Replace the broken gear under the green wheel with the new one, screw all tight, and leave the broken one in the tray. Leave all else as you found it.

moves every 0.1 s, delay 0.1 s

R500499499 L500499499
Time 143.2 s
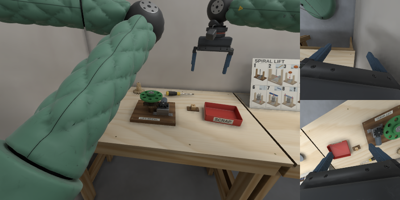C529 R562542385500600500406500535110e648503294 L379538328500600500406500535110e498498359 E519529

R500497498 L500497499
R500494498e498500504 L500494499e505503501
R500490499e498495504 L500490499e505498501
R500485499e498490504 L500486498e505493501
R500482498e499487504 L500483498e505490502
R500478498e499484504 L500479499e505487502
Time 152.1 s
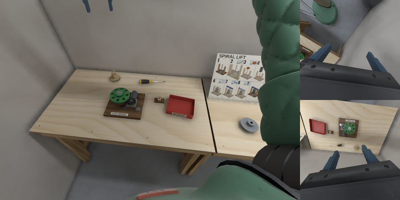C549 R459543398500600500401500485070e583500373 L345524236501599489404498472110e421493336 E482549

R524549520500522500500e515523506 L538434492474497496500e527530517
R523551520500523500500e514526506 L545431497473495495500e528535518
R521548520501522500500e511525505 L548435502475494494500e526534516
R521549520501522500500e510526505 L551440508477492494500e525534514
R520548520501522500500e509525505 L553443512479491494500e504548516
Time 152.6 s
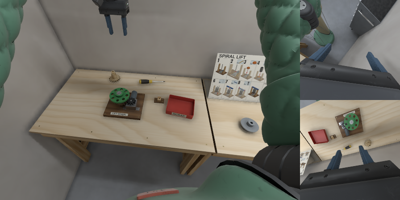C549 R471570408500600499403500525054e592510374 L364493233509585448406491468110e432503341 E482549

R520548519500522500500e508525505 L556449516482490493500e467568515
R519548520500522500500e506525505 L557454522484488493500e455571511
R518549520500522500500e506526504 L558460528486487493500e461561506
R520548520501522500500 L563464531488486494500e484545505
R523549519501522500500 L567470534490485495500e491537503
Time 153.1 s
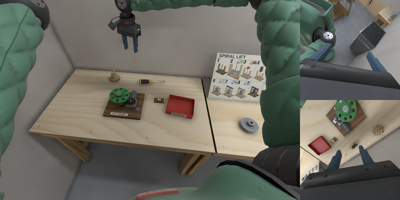C549 R481596419500600499420500560054e599521375 L393467243527564428411487456110e422527346 E482549

R523548520501522500500 L569474538492485495500e488537502
R523549520500522500500 L566482542494484496500e494534502
R519548520500522500500 L561488546496484497500e493531501
R519549520500522500500 L558495549498484498500e488534500
R518547519501522500500 L555501550500484498500e491532500
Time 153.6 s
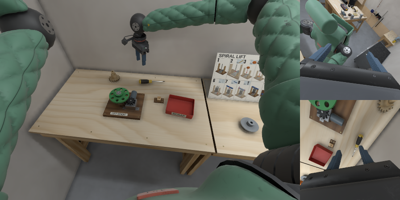C549 R493622430500600499450501587054e603533375 L427456263549552430424485436110e418540348 E482549

R519547519501522499500 L553508551501485499500e504531502
R521547520501522500500e491517504 L554512554502485501500e511530503
R521549518500520500500e492532504 L551519554503485502500e512532502
R518545518501519500500 L546522553505486503460e497531499
R513542512500515500500 L541528554506487504460e482530495
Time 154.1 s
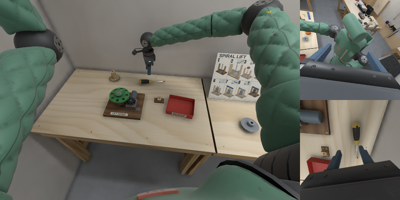C549 R504647440500600500487500599054e603544376 L456461290564553445443485419110e420551348 E482549

R506533507501508500500 L535534557507488505460
R501521501501503500500 L531540558508488506473e485532494
R500509499 L529544558509489508500e473530491
L525548556509491509500e461523487
L520551554510492510500e458520485
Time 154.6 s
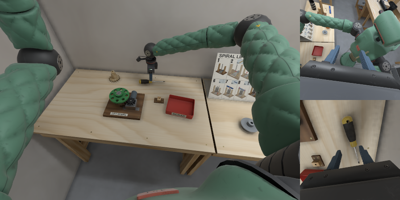C550 R507663444500600500501500600054e602553376 L476479319568565465461491408062e412563345 E482549

L515555554510494511500e459517484
L509557552510495512500e455511482
L504557549510497512500e441495476
L500558546511499513500e431475470
L494561544511502514500e430461466
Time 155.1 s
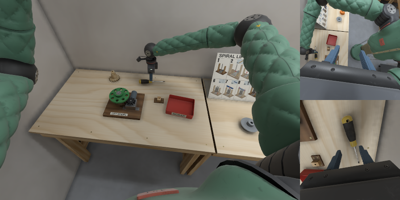C550 R508663444500600500501500600054e602553376 L485507346556581482470499404062e389567338 E482549

Re492506502 L490562541510504514500e440453466
L486565540510506514500e454455470
L481566539510508515500e470466478
L477567536509512516500e487492490
L474565534508515516500e492498494
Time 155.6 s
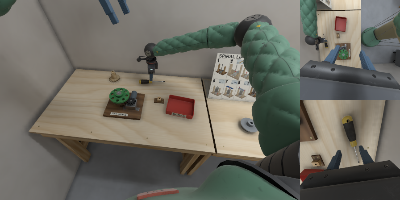C549 R508663444500600500501500600054e603553377 L481541369533594494461508408062e362545324 E482549

L470565532507519515500e495500496
L467559528506521514500e496506497
L468551521505521512500e498515499
L471540516503519509500e498516499
L477528511502515507500
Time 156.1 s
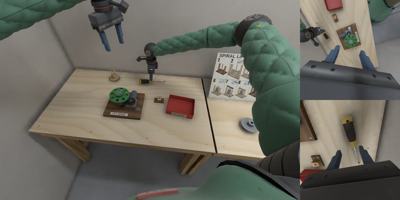C550 R508663444500600500501500600054e602553376 L467573385508600499432504427062e358546321 E482549

L483520507501511505500
L490509504501506503500
hold
L499500499
hold
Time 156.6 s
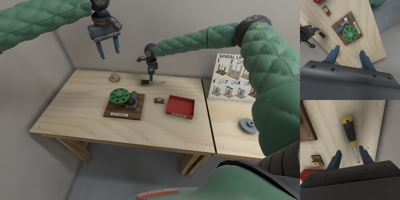C550 R508664444500600500501500600054e602554376 L460583389500600500420500440062e357549320 E482549

hold
L499498498
hold
R499497498 L499497497
L498496497
R499497498
L499498498
